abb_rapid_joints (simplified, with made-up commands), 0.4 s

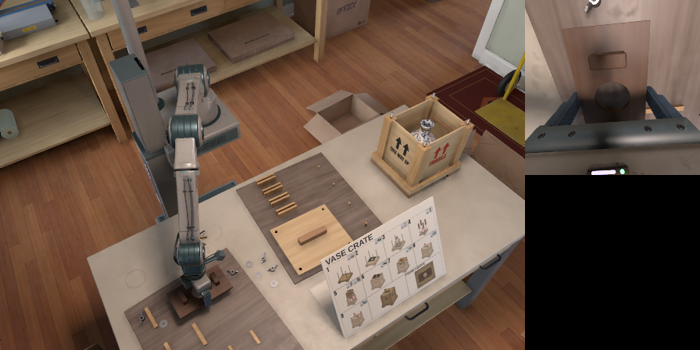R joints 115 69 -4 60 2 49 -121, -249 -594 60, -5 0 -100, 7 -100 0, 99. Torso joints 606. Base. Camera -326 -1255 1361, 29 57 -77, 86 -51 -5
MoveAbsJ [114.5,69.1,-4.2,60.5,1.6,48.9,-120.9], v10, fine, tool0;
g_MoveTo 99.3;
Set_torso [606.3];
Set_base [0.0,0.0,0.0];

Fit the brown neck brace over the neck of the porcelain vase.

MoveAbsJ [108.4,58.8,-4.6,74.1,1.7,46.2,-115.3], v300, fine, tool0;
g_MoveTo 89.3;
Set_base [-0.1,0.0,0.0];
